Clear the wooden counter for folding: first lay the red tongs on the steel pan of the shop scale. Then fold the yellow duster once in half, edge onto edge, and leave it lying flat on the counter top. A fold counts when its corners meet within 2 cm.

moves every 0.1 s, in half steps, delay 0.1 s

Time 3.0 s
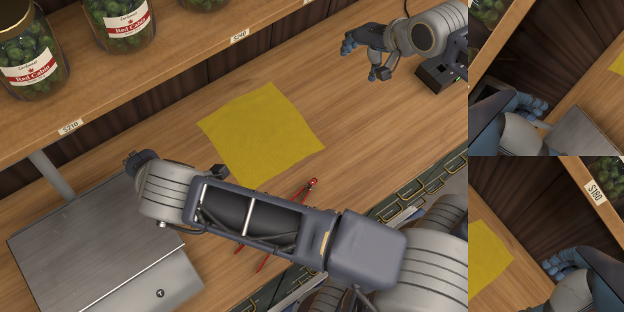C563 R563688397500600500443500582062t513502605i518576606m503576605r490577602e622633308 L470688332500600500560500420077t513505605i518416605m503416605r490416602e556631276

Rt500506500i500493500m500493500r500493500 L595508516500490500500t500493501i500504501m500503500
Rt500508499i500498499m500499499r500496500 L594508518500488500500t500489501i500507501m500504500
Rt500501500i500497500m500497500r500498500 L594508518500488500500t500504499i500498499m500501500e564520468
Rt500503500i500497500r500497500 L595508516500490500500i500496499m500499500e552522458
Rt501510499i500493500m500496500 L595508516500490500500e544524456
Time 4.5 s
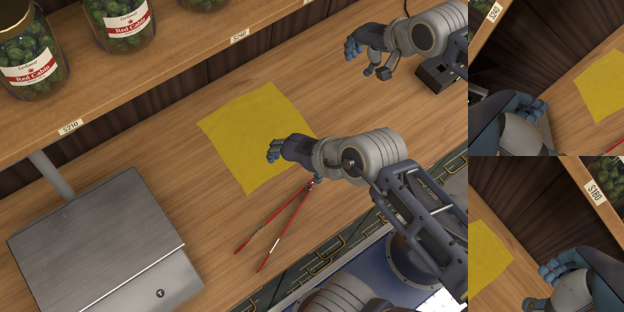C563 R563688397500600500443500582034t513516604i518562605m503562605r490563602e622633308 L531694344500600500577500437073t513503604i518417605m503418605r490417602e586643253

hold
hold
L500498498
R503498496
L501498496
hold
R500498498
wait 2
R500504498e500506500 L500504498e502508500
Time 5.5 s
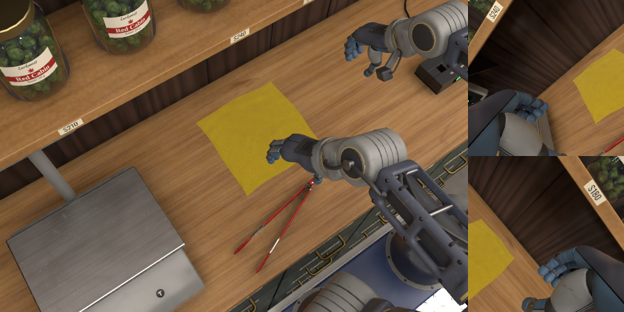C563 R563688397500600500443500582034t513516604i518562605m503562605r490563602e622633308 L531694344500600500577500437073t513503604i518417605m503418605r490417602e586643253

R500514498e500516500 L500514498e502516500
R500524498e500526500 L502524498e500526500
R500532498e500534500 L502532498e500534500
R500538498e500540500 L500538498e500540500
R500546498e500542500 L500546498e500542500
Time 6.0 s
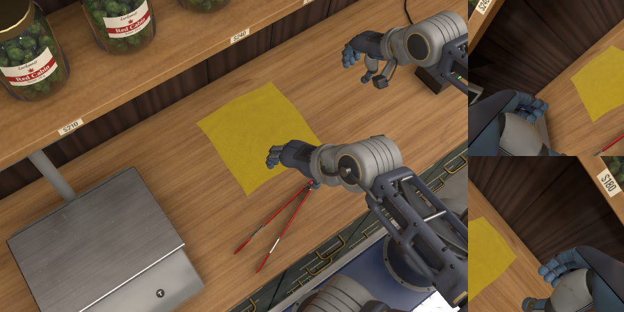C563 R563694397500600500443500582034t513516604i518562605m503562605r490563602e622638308 L531701344500600500577500437073t513503604i518417605m503418605r490417602e587648253

R502550498e500542500 L500550498e500542500
R502546498e500542500 L500546500e500540500
R500540498e500540500 L500540500e500540500
R500538498e500540500 L500540498e500540500
R500540498e500540500 L502540498e500540498
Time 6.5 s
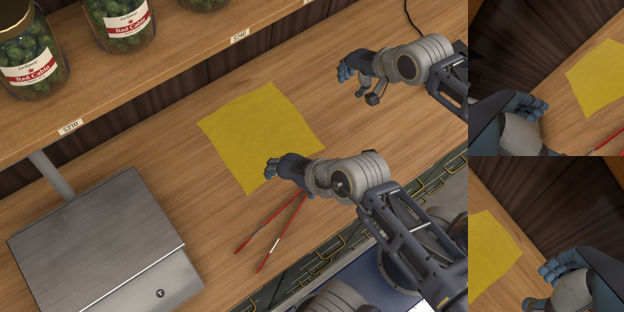C563 R563707397500600500443500582034t513516604i518562605m503562605r490563602e622650308 L531714344500600500577500437073t513503604i518417605m503418605r490417602e586659253

R500538498e500540500 L502536498e500540498
R500538498e500540500 L500538498e500540500
R500536498e500540500 L500538498e500540500
R502538498e500540500 L500540498e500540500
R502538498e500540500 L500538498e500540500
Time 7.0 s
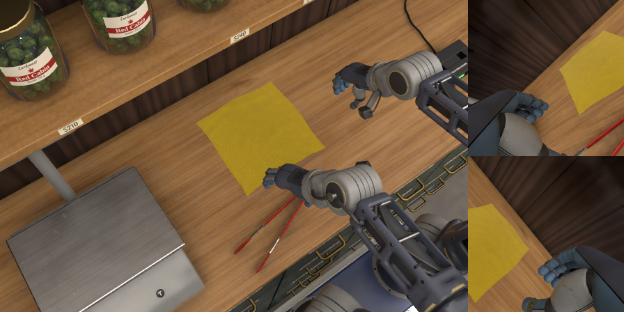C563 R563719397500600500443500582034t513516604i518562605m503562605r490563602e622661308 L531725344500600500577500437073t513503604i518417605m503418605r490417602e586671253

R500536498e500540500 L500536498e500540500
R500538498e500540500 L500538498e500540500
R500540498e500540500 L500540498e500540500
R500538498e500540500 L502538498e500540500
R500538498e500540500 L502538498e500540500
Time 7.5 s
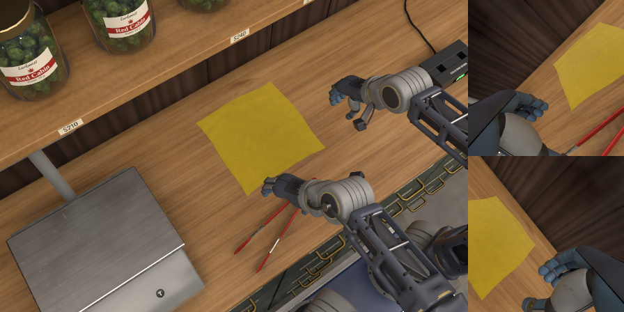C563 R563730397500600500443500582034t513516604i518562605m503562605r490563602e622672308 L531736343500600500577500437073t513503604i518417605m503418605r490417602e586682253

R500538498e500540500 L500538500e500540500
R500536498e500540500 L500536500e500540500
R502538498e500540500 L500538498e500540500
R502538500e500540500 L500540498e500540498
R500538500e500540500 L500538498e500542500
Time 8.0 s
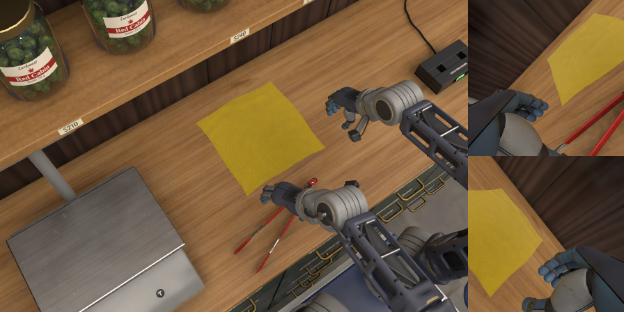C563 R564741397500600500443500582034t513516604i518562605m503562605r490563602e622683308 L531747344500600500577500437073t513503604i518417605m503418605r490417602e586693253

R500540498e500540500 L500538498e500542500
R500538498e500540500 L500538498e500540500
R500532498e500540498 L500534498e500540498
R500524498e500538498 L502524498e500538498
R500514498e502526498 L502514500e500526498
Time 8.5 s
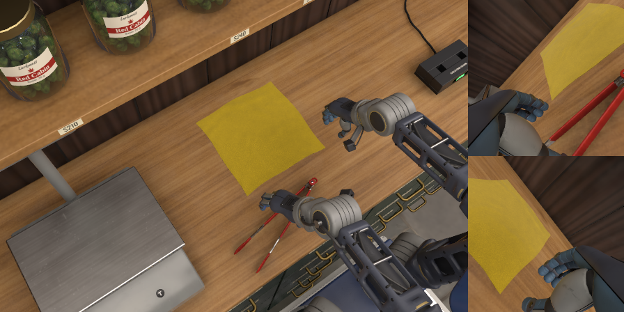C563 R563751397500600500443500582034t513516604i518562605m503562605r490563602e622694308 L531758343500600500577500437073t513503604i518417605m503418605r490417602e586704253

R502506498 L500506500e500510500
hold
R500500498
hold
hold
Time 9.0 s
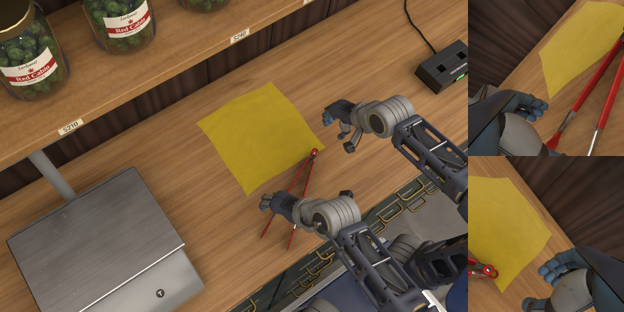C563 R564753397500600500443500582034t513516604i518562605m503562605r490563602e622698308 L531759344500600500577500437073t513503604i518417605m503418605r490417602e586708253

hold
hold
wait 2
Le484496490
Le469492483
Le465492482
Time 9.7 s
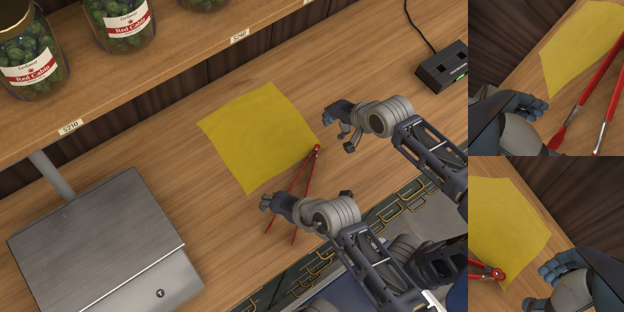C563 R564753397500600500443500582034t513516604i518562605m503562605r490563602e622698308 L531759344500600500577500437073t513503604i518417605m503418605r490417602e585707252

Le466492485
L502500500500498500500e468492489
L510502512500492500500e482490508
L519502528502488500500
L527504547502482500500
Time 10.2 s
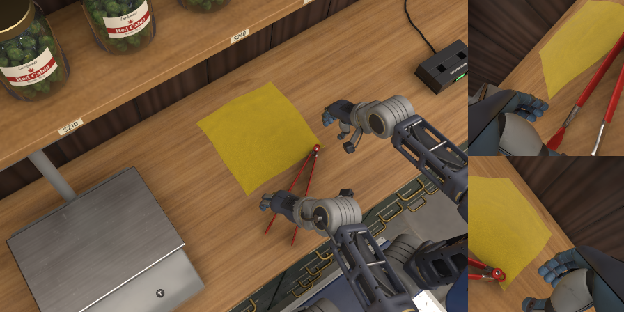C563 R563753397500600500443500582034t513516604i518562605m503562605r490563602e622698308 L532759345500600500579500439073t513503604i518417605m503418605r490417602e577705250

L535508558500476500500
L537510559500474500500
L532510554500474500500
L523522537500484500500
L512536519
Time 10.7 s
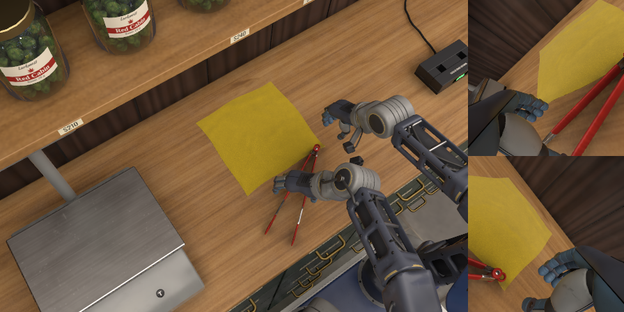C563 R563753397500600500443500582034t513516604i518562605m503562605r490563602e622698308 L540762360500600500590500457073t513503604i518417605m503418605r490417602e577700267

L507536508
L502528500
L500514498
hold
hold
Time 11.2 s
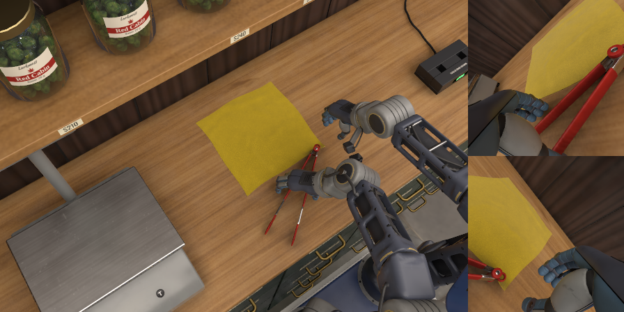C563 R564753397500600500443500582034t513516604i518562605m503562605r490563602e622698308 L542769363500600500591500459073t513503604i518417605m503418605r490417602e575699272

Lt500495500i500505500m500505500r500505500
hold
Lt500495500i500504500m500505500r500505500
Lt500495500i500504500m500505500r500505500
Lt500495500i500504500m500505500r500505500
Lt500495500i500504500m500505500r500505500
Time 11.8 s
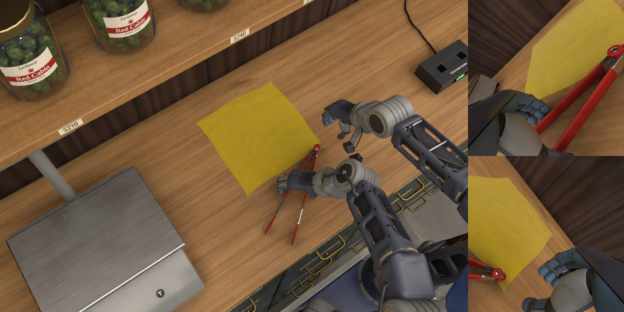C563 R564753397500600500443500582034t513516604i518562605m503562605r490563602e622698308 L542769363500600500591500459061t513497604i518423606m504424605r490423602e575699272

Lt500495500i500504500m500505500r500505500
Lt500496500i500504500m500505500r500505500
Lt500496500i500504500m500505500r500505500
Lt500496500i500504500m500505500r500505500
Lt500496500i500505500m500505500r500505500
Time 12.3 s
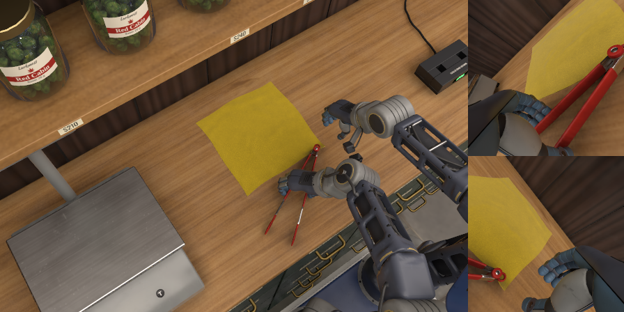C563 R564753397500600500443500582034t513516604i518562605m503562605r490563602e622698308 L542769363500600500591500459047t513490604i518430606m504432605r490431602e575699272

Lt499500500i500505500m500505500r500499500
Lt500501500i500505500m500499500r500499500
Li500506500
Li500506500
Lt500492499i500504499m500503499r500501500
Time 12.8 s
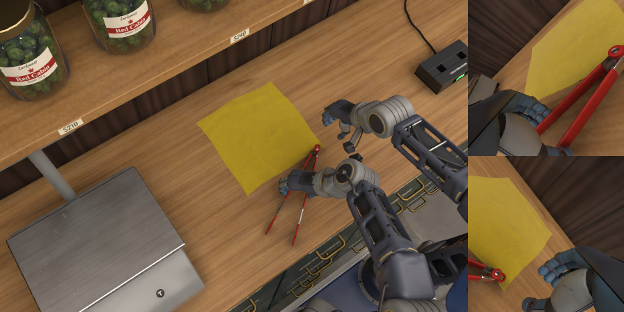C563 R564753397500600500443500582034t513516604i518562605m503562605r490563602e622698308 L542769363500600500591500459043t513491605i517437606m504434605r490432602e575699272

Lt501478497i500509498m500507499r500503500
Lt503467491i500516495m500510497r500504499
Lt503470491i499518495m500509498r500505499
Lt503477492i499520494m500511498r500504500
Lt502487496i499518494m500509499r500504500
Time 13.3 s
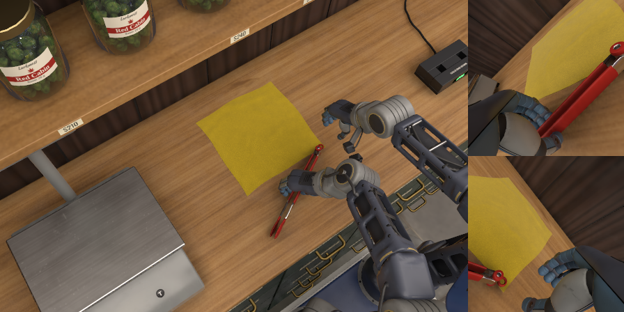C563 R564753397500600500443500582034t513516604i518562605m503562605r490563602e622698308 L542770363500600500591500459010t513468600i518447603m504443603r490436601e575699272

Lt502493498i500516494
Li500515495m500506499r500502500
Lt502488496r500502500
Lt502485495i498512496r500502500
hold
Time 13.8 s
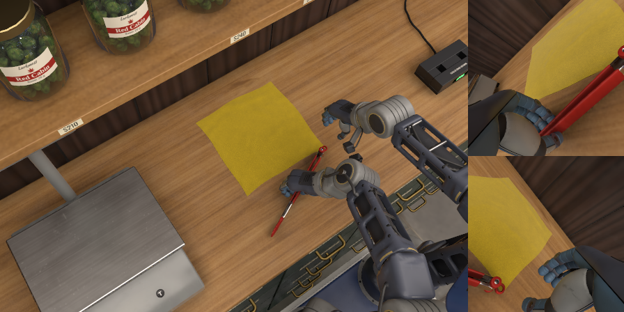C563 R564753397500600500443500582034t513516604i518562605m503562605r490563602e622698308 L542769363500600500591500459007t513471602i519452604m503450603r490441602e575699272

Lt502483494i498513495m500505499r500502500
L503498496
L510494484
L514486470t503483493i500515494m501506497r500502500
L507462465
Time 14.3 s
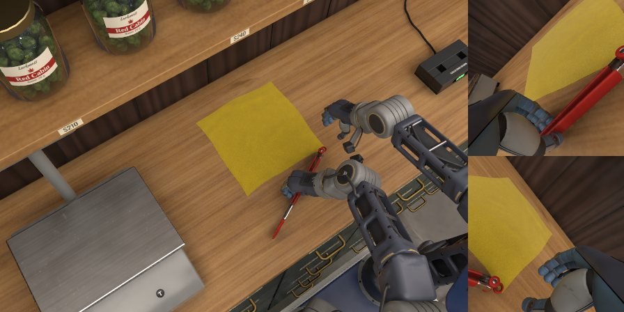C563 R563753397500600500443500582034t513516604i518562605m503562605r490563602e622698308 L542769361500600500591500459007t512471603i516452605m503450604r490443601e576700271

L492440468e503508456
L471424473500504500500t503481492i502516493m500505498r500502500
L451416480500508500500t503477490i502518492m500506498r500502500
L441416481500512500500t504475488i503519491m500507497r500503499
L437420481500514500500t503473487i501520490r500503499
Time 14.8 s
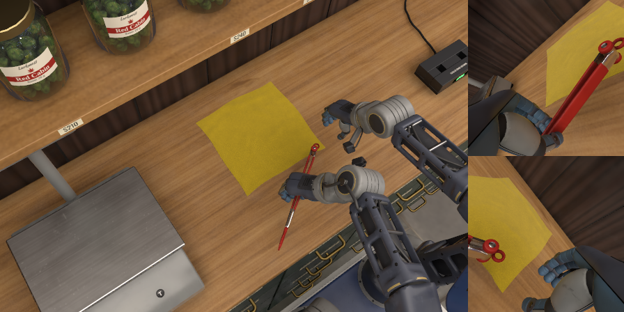C563 R563753397500600500443500582034t513516604i518562605m503562605r490563602e622698308 L537753354500600500590500456006t513471603i516452605m504452604r490446601e577702260

L433426480500512500500i498518491m500508496
L427432479500510502500t504473487
L419444475500512502500
L414460474500514500500
L408476472500516500500
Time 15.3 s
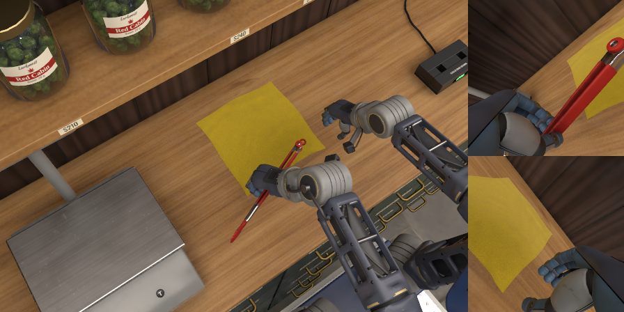C563 R563753397500600500443500582034t513516604i518562605m503562605r490563602e622698308 L517734348500600500584500446006t512471603i517453605m503451604r490449601e571701259

L404488472500516500500
L402496469500514502500
L402498469500514502500
L402498471500514500500
L404498472500512500500m501509495r500501500
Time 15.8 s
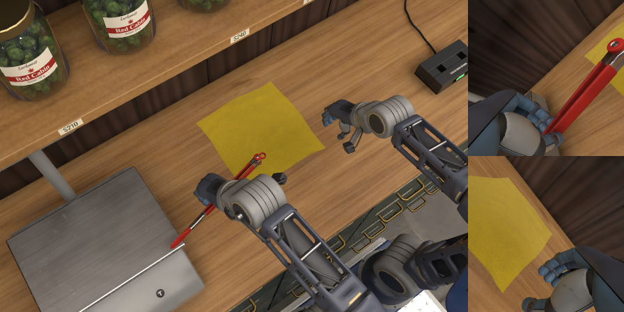C563 R563753397500600500443500582034t513516604i518562605m503562605r490563602e622698308 L490731341500600500575500434006t512471603i517453605m503451604r490449601e562698262

L404498472500512502500
L402498469500514502500
L402498469502514502500
L404498472502514502500
L404500470500516500500
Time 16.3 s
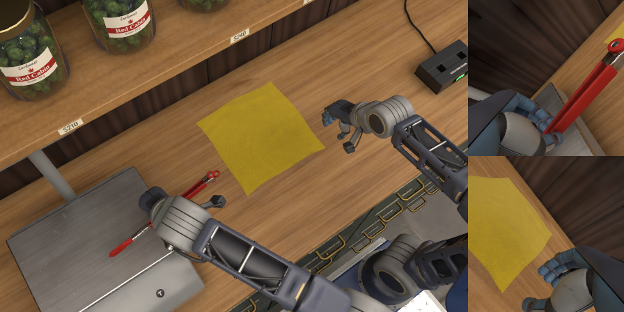C563 R563753397500600500443500582034t513516604i518562605m503562605r490563602e622698308 L463731333500600501566500425006t512471603i517453605m504452604r490449601e549696275

L402502469500518500500
L404510472500512502500
L410520473
L429530477
L450534483
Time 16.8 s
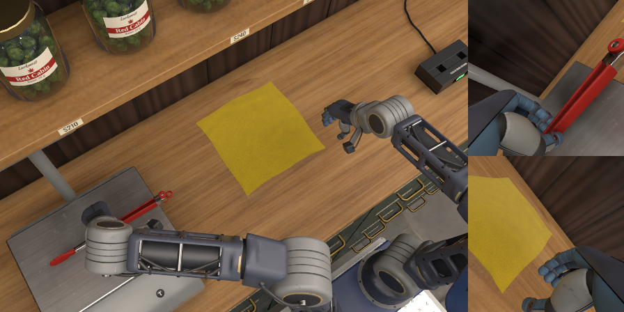C563 R563753397500600500443500582034t513516604i518562605m503562605r490563602e622698308 L436734325500600500558500418006t512471603i517453605m504452604r490449601e528700297

L471532490
L487528495
L495520497
L498514498
Lt504474488m499510495r500501500
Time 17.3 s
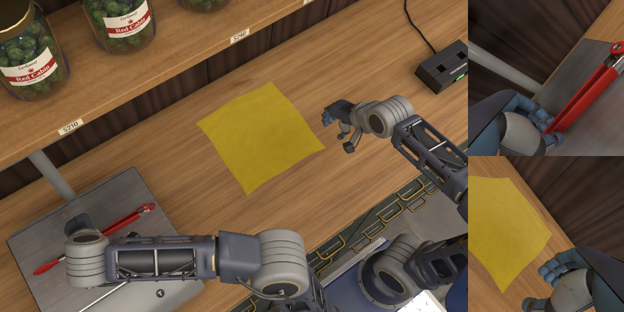C563 R563753397500600500443500582034t513516604i518562605m503562605r490563602e622698308 L428742323500600500558500418006t512471603i517453605m504452603r490449601e521703300

hold
hold
L502498498
Lt503479492i500513495m501506497r500501500
Lt501493498i500505498m501502499r500501500
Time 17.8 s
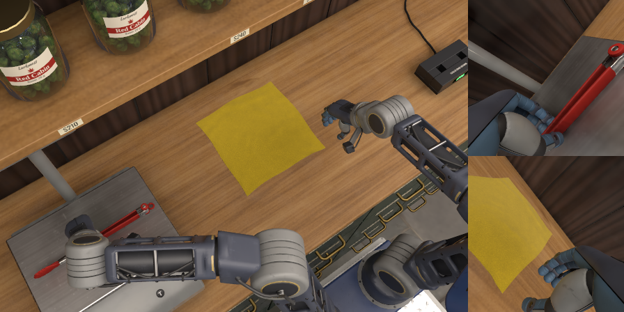C563 R563753397500600500443500582034t513516604i518562605m503562605r490563602e622698308 L428743323500600500558500418006t513471604i517453605m502453603r490450601e521703300

Lt500501500i500499500m500499500r500498500
Lt500503500i500497500m500497500r500496500
Lt500504500i500495500m499495500r500494500
Lt500514499i500482499m500487500r500488501
Lt500522499i500477499m500474500r500479501
